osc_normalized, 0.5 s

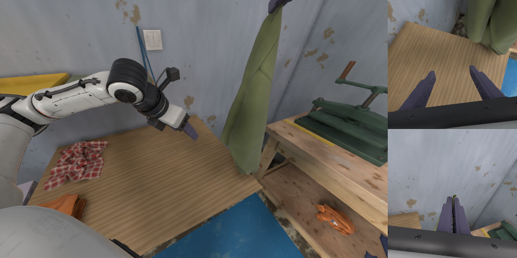R 630 48 1434, 89 32 -31, 38 -92 13, 3. L 459 225 1097, 57 -10 -82, -18 -98 0, 80. Base. Head 26 37. Camera 148 38 1383, 72 35 -61, 44 -90 0

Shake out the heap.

[0.000, 0.000, 0.000, 0.000, 0.000, 0.000, 0.95, 0.000, 0.000, 0.000, 0.000, 0.000, 0.000, -0.25, 0.000, 0.000, 0.000, 0.000, 0.000]
